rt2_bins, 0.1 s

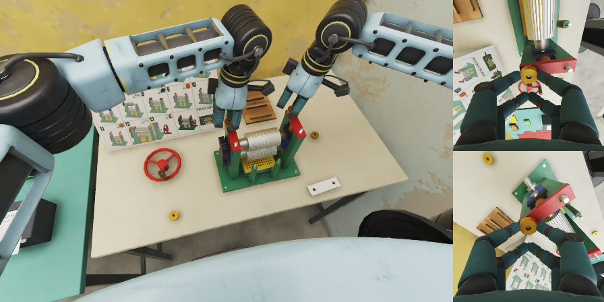R 450 -260 226, 11 14 -98, -77 64 0, 20, tips 18 -18 130, 19 18 130, -19 5 127, -19 -6 127. L 443 -86 227, 3 17 -98, -99 16 0, 20, tips 19 19 130, 19 -18 131, -19 -6 126, -19 6 126. Base. Camera 119 -18 651, 48 -11 -87, -23 -97 0

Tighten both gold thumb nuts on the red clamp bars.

0 129 127 128 128 128 109 243 128 129 128 128 127 127 128 128 128 128 129 128 128 128 128 128 128 128 243 128 128 128 128 128 128 128 128 128 128 128 128 128 128 128
